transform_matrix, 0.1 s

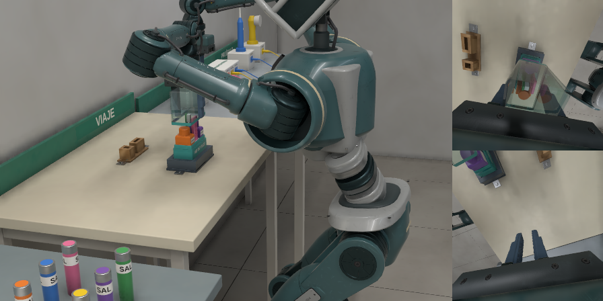R 459 -178 184, -1 0 -100, 100 -4 -1, 19. L 375 33 139, -1 0 -100, -100 -9 1, 55. Base. Camera -419 1525 617, 40 -86 -33, -91 -41 -3
right matrix: 0.040 0.999 -0.007 0.459 0.999 -0.040 -0.004 -0.178 -0.004 -0.007 -1.000 0.184; gripper: 0.019
left matrix: 0.094 -0.996 -0.009 0.375 -0.996 -0.094 0.000 0.033 -0.001 0.009 -1.000 0.139; gripper: 0.055
base: 0.000 0.000 0.000

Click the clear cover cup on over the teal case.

right matrix: 0.040 0.999 -0.007 0.459 0.999 -0.040 -0.004 -0.179 -0.004 -0.007 -1.000 0.184
left matrix: 0.093 -0.996 -0.008 0.375 -0.996 -0.093 -0.001 0.033 0.001 0.008 -1.000 0.108; gripper: 0.050
